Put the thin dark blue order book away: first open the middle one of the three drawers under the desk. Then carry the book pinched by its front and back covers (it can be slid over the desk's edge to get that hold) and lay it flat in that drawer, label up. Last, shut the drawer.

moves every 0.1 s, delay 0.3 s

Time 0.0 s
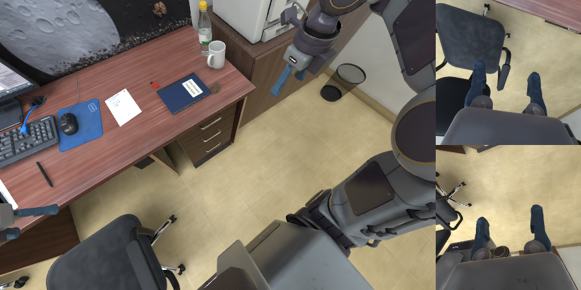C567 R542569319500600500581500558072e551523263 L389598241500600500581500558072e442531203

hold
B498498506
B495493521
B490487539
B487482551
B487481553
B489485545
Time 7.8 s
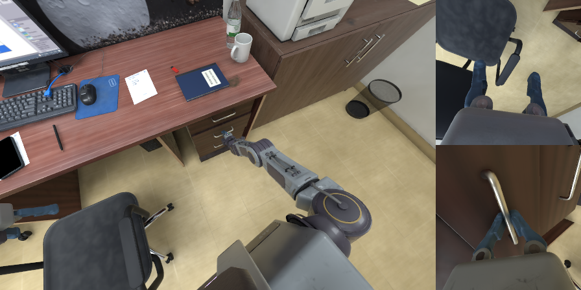C567 R508708356464552577522585453003e538622293 L389598241500600500581500558072e442531203

R531502434497500499500
R531502434
R531502434498500499500
R532502433497500499500
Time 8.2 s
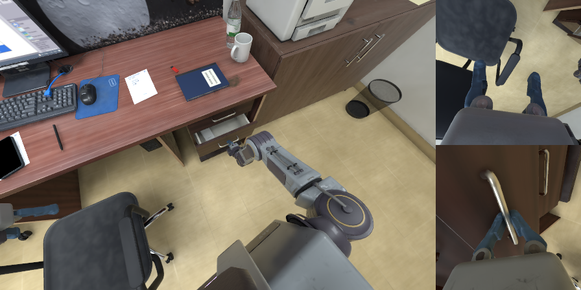C567 R516708338464554576523584451002e536614297 L389598241500600500581500558072e442531203

R532502432
R533502432497500499500
R532502434
R527502445498500499500
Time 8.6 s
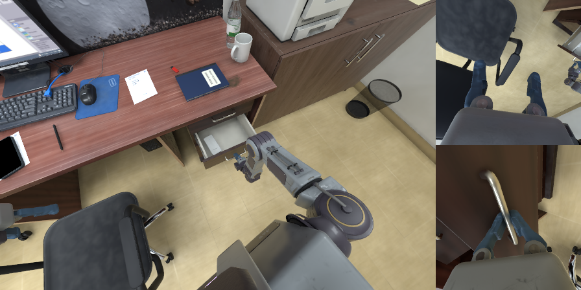C567 R528708314465556575524583449002e536616296 L389598241500600500581500558072e442531203

R520502458
R512502475
hold
R503502495
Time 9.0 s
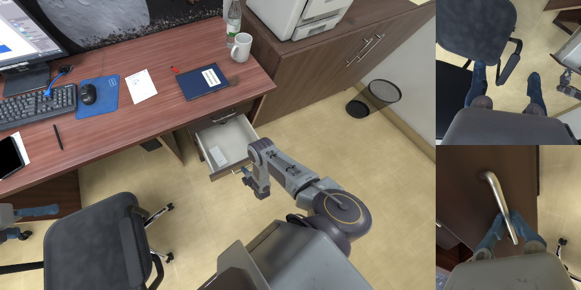C567 R536708296465558574524582448002e538622293 L389598241500600500581500558072e442531204

hold
hold
hold
R502502497499501500530
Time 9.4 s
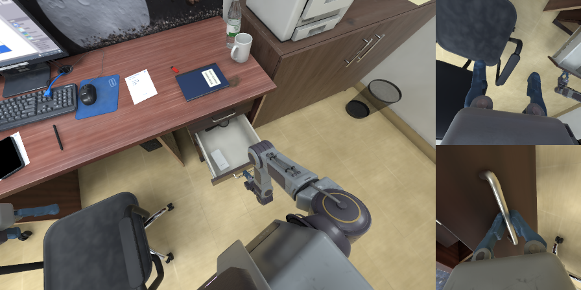C567 R537708293465558574525582448002e539623292 L389598241500600500581500558072e442531203

hold
hold
R500500500500500500500
hold
hold
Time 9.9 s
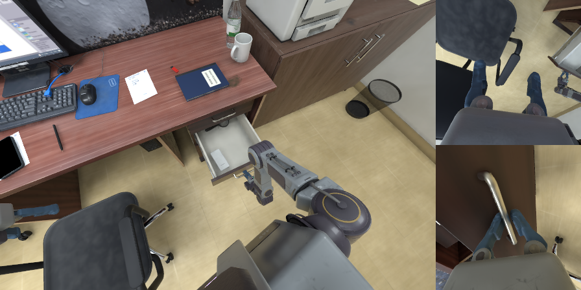C567 R538709293466558574524581447016e539624292 L389598241500600500581500558072e442531204

hold
hold
R501498499
R505490491498500499500
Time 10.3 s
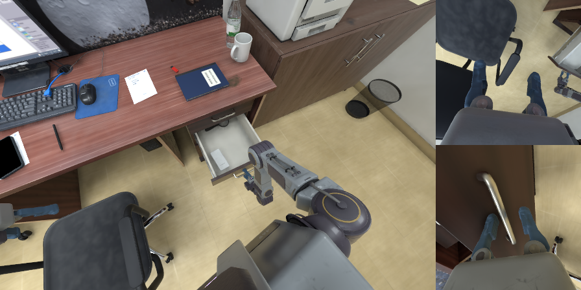C567 R538709293465558574524581447036e539624292 L389598241500600500581500558072e442531204

R508478483496500498500
R508463484494500497500
R504449493493500497500e495459524
R499439503493500496500
R494435512493500496500
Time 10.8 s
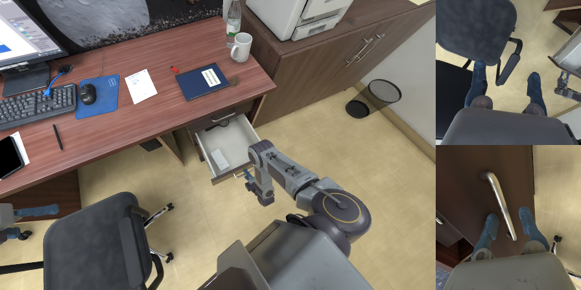C567 R539706290466560572525580446036e538622293 L389598241500600500581500558072e442531203

R487442522493500497500
R480453533494500497500
R472466545496500498500
R466476555497500499500
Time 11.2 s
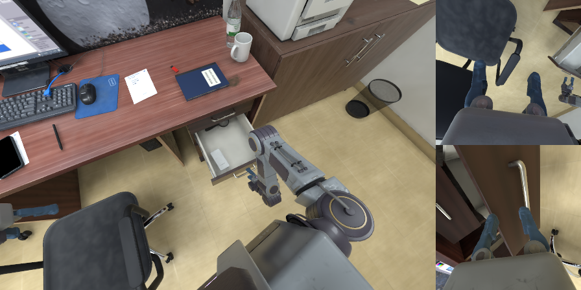C567 R539689290469567567528574439036e537607301 L389598241500600500581500558072e442531203

R463480559497500499500e534448507
R463480559497500499500e531456503
R464473555497500499500e525460499
R467466550497500499500
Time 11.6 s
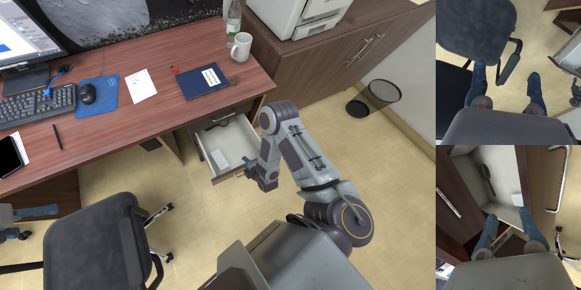C567 R530676305471572563530570435036e544579307 L389598241500600500581500558072e442531203

R470456544
R473449539498500499500
R474441534498500499500
R476436530
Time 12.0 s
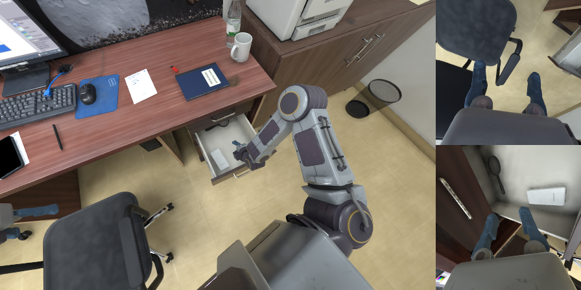C567 R519668322471574561531567433036e551567306 L389598241500600500581500558072e442531203

R477433525499500499500
R479431520499500499500
R480429515
R481429512
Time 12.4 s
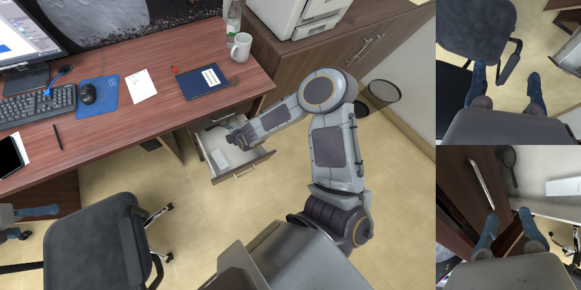C567 R511649333472576559532565431036e555552301 L389598241500600500581500558072e442531203

R480433513501500500500
R479441519503500501500
R475456532506500503500
R472472547509500504500
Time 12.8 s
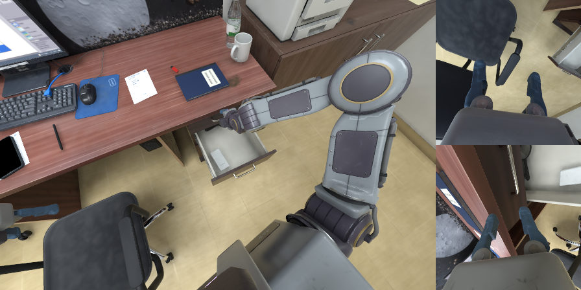C567 R504627338472576558533565431036e559540292 L389598241500600500581500558072e442531204

R469486559511500505500
R468494566513500506500
R468498569514500507500
R468500570515500507500
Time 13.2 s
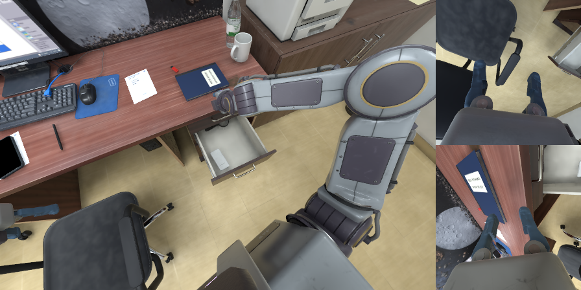C567 R496613349470572563531570435036e554540292 L389598241500600500581500558072e442531204

R468500570515500507500
R470500567515499507500
R478500548511499505500
hold
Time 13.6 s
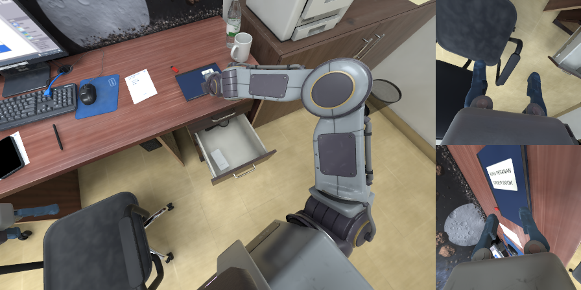C567 R486612371466560572525580445036e543552298 L389598241500600500581500558072e442531204

R496501510
R499501503502500501500
hold
hold
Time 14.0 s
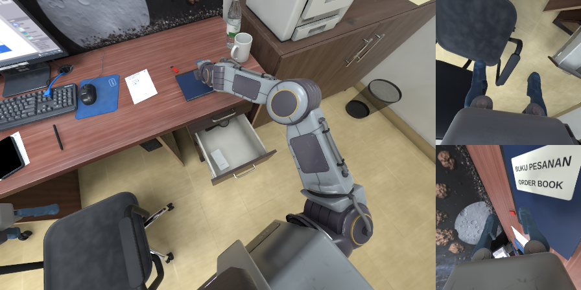C567 R479612385463551578522586454036e537561301 L389598241500600500581500558072e442531203

R500512501
R499522501
R499527501
R500524499
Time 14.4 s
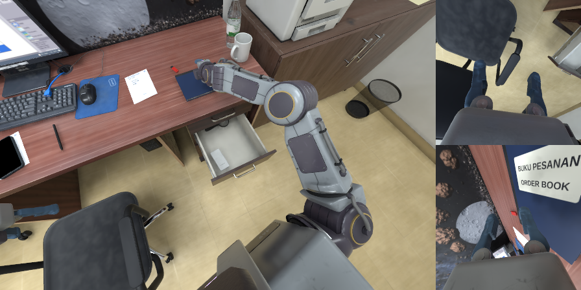C567 R479612386463550578521587455036e537562301 L389598241500600500581500558072e442531203

R502516495
R506509488
R512508476
R518508462499500499500
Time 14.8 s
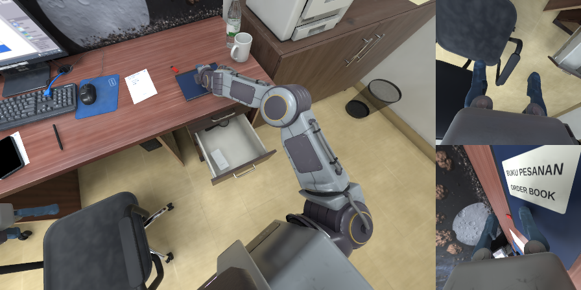C567 R479619386463550578521587455035e536566302 L389598241500600500581500558072e442531204

R522508454
R523509449
R524508447
R524509447
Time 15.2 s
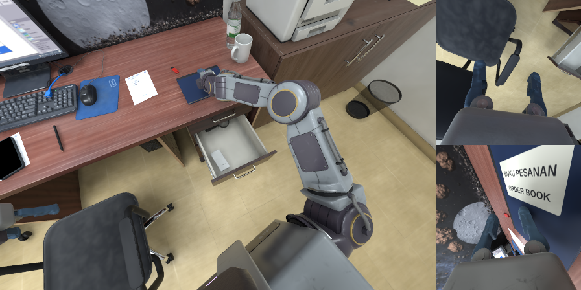C567 R481619381462548579520588456034e540561301 L389598241500600500581500558072e442531203

R524509448e516480491
R523508450
R519509459
R515507468499500499500
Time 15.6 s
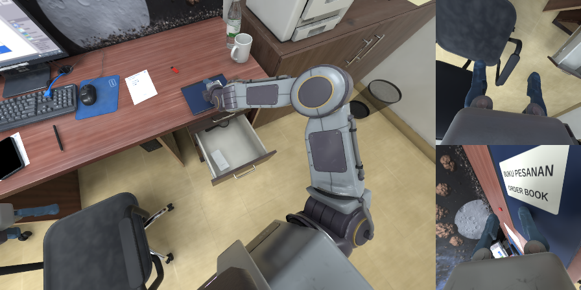C567 R489619363462548579520588456034e549550298 L389598241500600500581500558072e442531203

R510498479503500501500
R506488487506500503500
R503487493506500503500
hold
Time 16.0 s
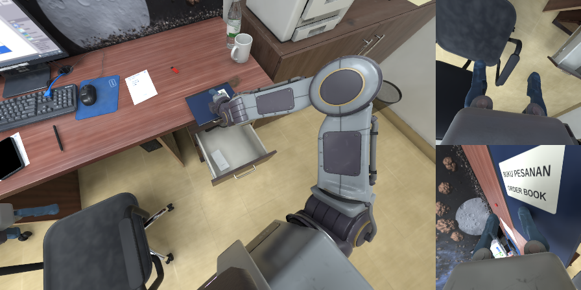C567 R494619352462548580520588457034e552546295 L389598241500600500581500558072e442531203

R499494501
hold
hold
hold
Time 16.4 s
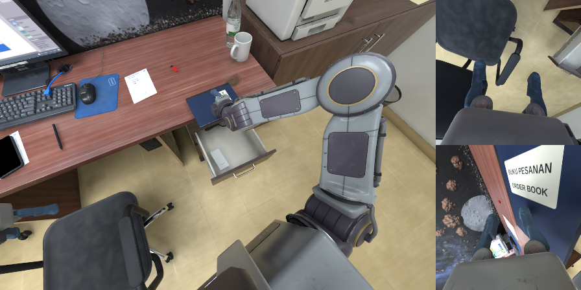C567 R495616350461542582518591462036e553544295 L389598241500600500581500558072e442531204

R511498491508500503500
R522497481515499506500
R531496472520499509500
R533497467522499511500
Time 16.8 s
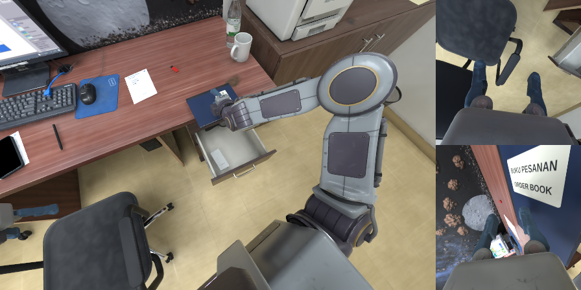C567 R495615350461541582517591462036e553544295 L389598241500600500581500558072e442531203

R530501461523498511500e532547531
R525505457523499511500e530559533
R515514465518500508500e513556527
R504523476e491545518
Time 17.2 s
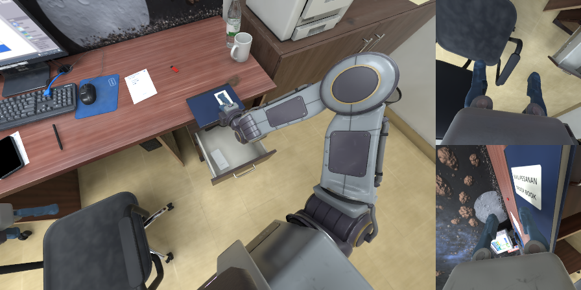C567 R503614343458524588510597479036e556546297 L389598241500600500581500558072e442531204

R493531486e477537513
R487533494e472531508
R482525511500500500500e471515502
R480515528e468498496
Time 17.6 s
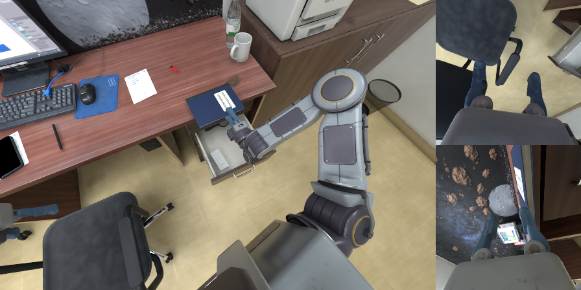C567 R508619331456501590501600499036e560565307 L389598241500600500581500558072e442531204

R480506534e469490492
R484501530500500500500e474490492
R491499519e485493495
R497499509500500500500e492497496
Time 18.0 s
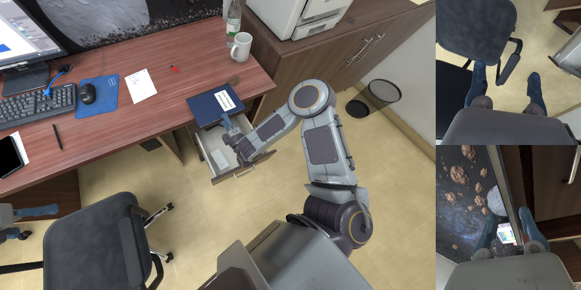C567 R503627335456500590501600500036e550568307 L389598241500600500581500558072e442531204

hold
hold
hold
hold
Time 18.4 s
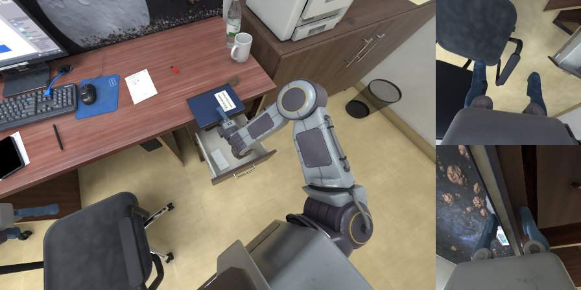C567 R500627341456500590500600500036e546566305 L389598241500600500581500558072e442531204

R500500500500500500464
hold
hold
hold
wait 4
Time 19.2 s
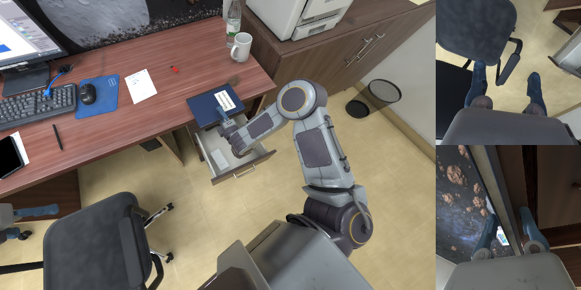C567 R500627341456500590500600500034e546566305 L389598241500600500581500558072e442531203

hold
hold
hold
hold
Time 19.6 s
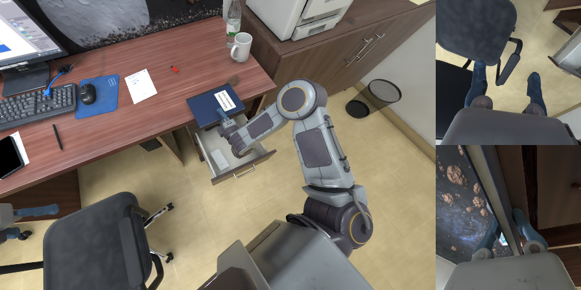C567 R500627341456500590500600500013e546566305 L389598241500600500581500558072e442531204

hold
hold
R500498500
R500491499498500499500
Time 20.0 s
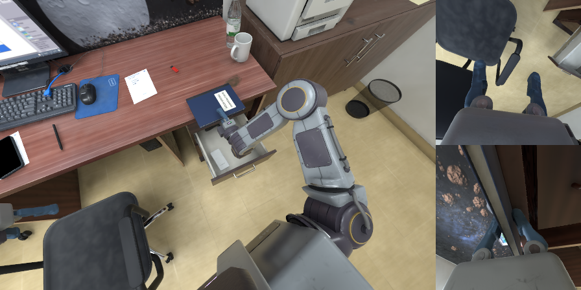C567 R500627341456500590500600500012e546566305 L389598241500600500581500558072e442531203

R500481499495500498500
R501473501492500496500
R501470503489500495500
R501470506485500493500
R501472507482501491500
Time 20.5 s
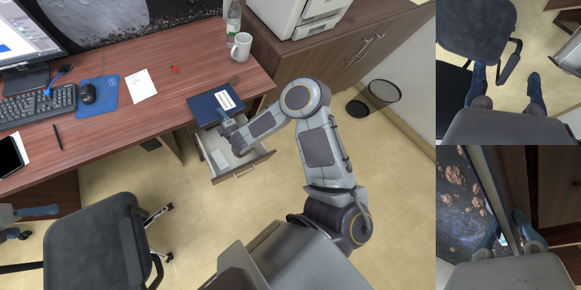C567 R500624341456504590502600496012e550561305 L389598241500600500581500558072e442531204

R502474508480501490500e524458474
R503475508479501490500e525464475
R503475506479500490500
R503475503478500490500
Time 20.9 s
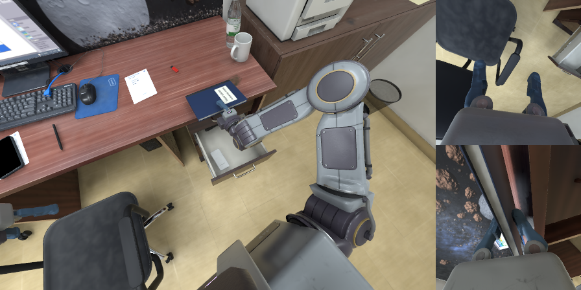C567 R500615343458524588511597479012e558548298 L389598241500600500581500558072e442531204

R503476498479500490500
R504478493479500490500
R504482487480500491500
R504485482481501491500
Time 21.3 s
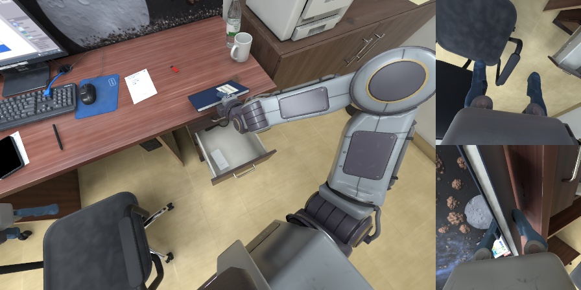C567 R501607345462549579521587456012e565539291 L389598241500600500581500558072e442531204

R505488476482501491500
R505489470482501491500
R506490465481501491500
R506491464481501491500
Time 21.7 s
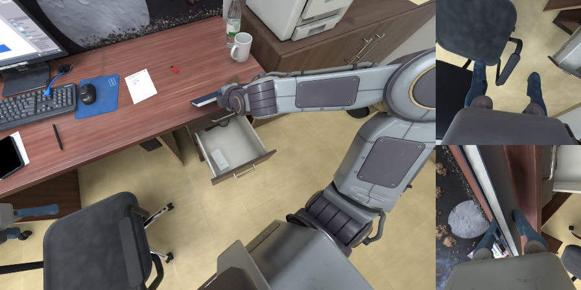C567 R502602340469569565530572437012e568535286 L389598241500600500581500558072e442531204

R505494473486501494500
R502497484
R501499494497500499500
hold
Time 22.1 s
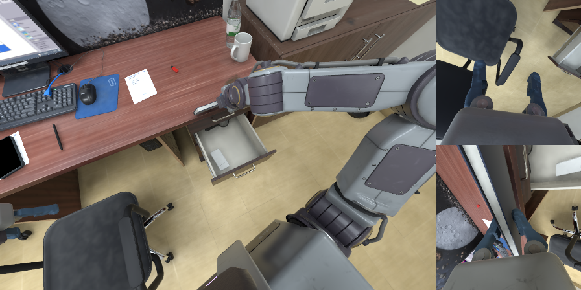C567 R504599330477584549536554424012e568531282 L389598241500600500581500558072e442531204

hold
hold
R506520504
R513540507
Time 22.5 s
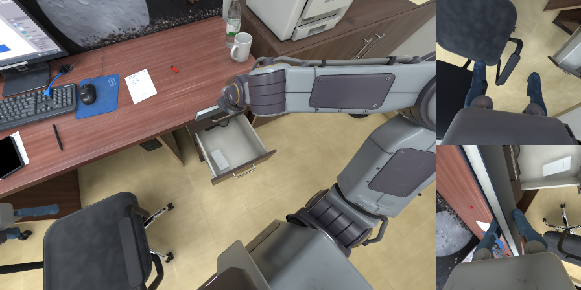C567 R505598327479587545536550421012e568531281 L389598241500600500581500558072e442531204

R519556509
R522562510
R523564510
R523565510
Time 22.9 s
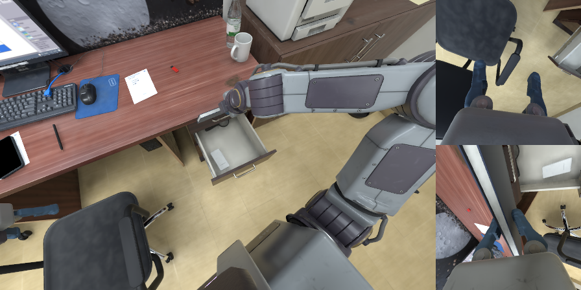C567 R508608329479586546536550422012e569534286 L389598241500600500581500558072e442531204

R523564510
R522565510
R521565510501500500500
R520565511502500500500
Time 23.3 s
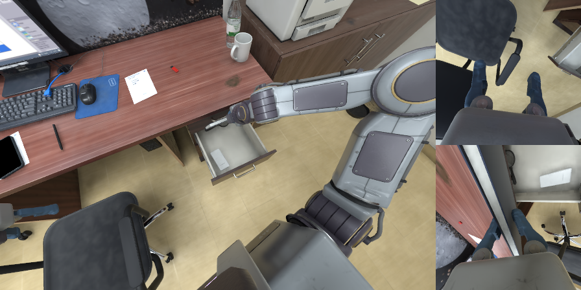C567 R514626332479586545536550422012e570541292 L389598241500600500581500558072e442531204

R518565512503500501500
R516565513503500501500
R515566514504500501500
R513566514505500502500
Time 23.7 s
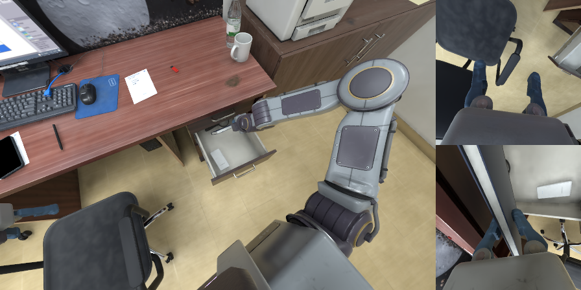C567 R520649336478586547536552422012e569555302 L389598241500600500581500558072e442531204

R512566516506501503500
R509565519508500504500
R505561523510500505500
R501557526513500505500
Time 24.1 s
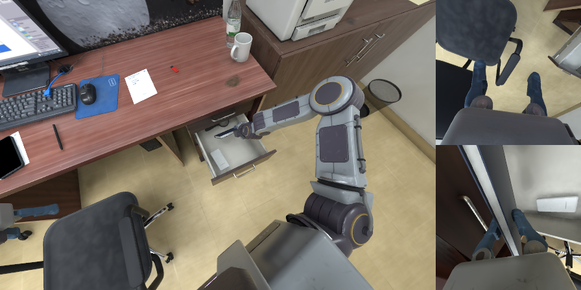C567 R524671341476583551535556425012e566571308 L389598241500600500581500558072e442531204

R498551526514500506500
R497546524514500506500
R497539517511500505500
R498533510509500504500
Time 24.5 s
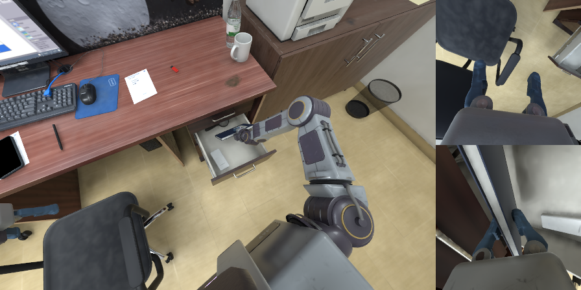C567 R525690349472575560532566432012e560590310 L389598241500600500581500558072e442531204

R499528504507500503500
R500524501505500503500
R501516500
R500508500502500501500
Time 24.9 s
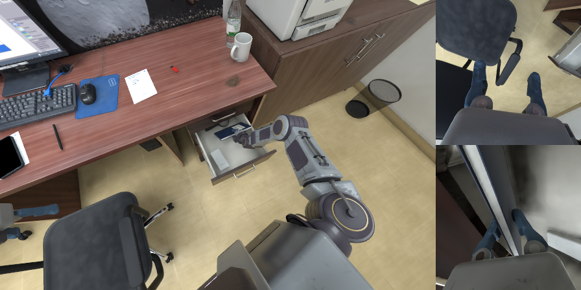C567 R524701354469567567528574439012e557603307 L389598241500600500581500558072e442531204

hold
hold
hold
hold
